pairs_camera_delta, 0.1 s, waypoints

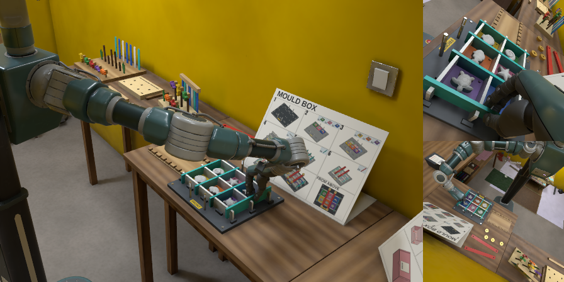R 131 166 1280, -8 89 45, -59 -41 70, 1, tips 16 39 125, 24 54 126, 6 55 125, -10 43 56, -22 42 51. Base. Camera 833, 2 -87 -50

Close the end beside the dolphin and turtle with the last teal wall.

position x=+0 y=+0 z=+1 rotation rx=+0.6 ry=+0.0 rz=-0.2 grip=-1 thumb thumb_x=+0 thumb_y=+16 thumb_z=-6 index index_x=-2 index_y=-9 index_z=-3 middle middle_x=-1 middle_y=-6 middle_z=-2 ring ring_x=+0 ring_y=+0 ring_z=+0 little little_x=+1 little_y=-1 little_z=+1 | base forward=+0 left=+0 turn_left=+0.0
